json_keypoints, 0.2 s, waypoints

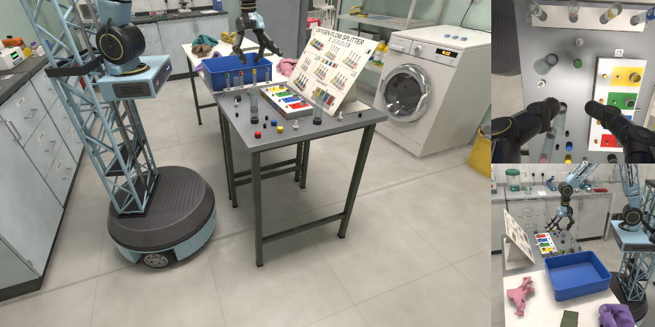R 561 55 994, 0 -1 -100, 96 28 0, 31, tips 0 -29 176, 30 123 158, 0 26 178, -30 123 158. Base. Camera 518 -1096 1290, -1 80 -60, 100 -3 -5
{"arm": {"points": [561.0, 55.8, 1113.6, 536.3, 48.0, 993.7, 585.2, 62.4, 993.5], "thumb": [0.0, -28.6, 175.8], "index": [30.3, 123.2, 158.4], "middle": [0.0, 25.7, 178.0], "ring": [-30.3, 123.2, 158.4]}, "base": [0.0, 0.0, 0.000]}

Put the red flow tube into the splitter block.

{"arm": {"points": [542.5, 105.4, 1103.6, 516.9, 105.4, 983.7, 567.9, 106.2, 983.6], "thumb": [0.0, -28.3, 176.4], "index": [30.3, 125.9, 156.5], "middle": [0.0, 27.0, 178.0], "ring": [-30.3, 125.8, 156.5]}, "base": [0.3, 0.0, 0.000]}
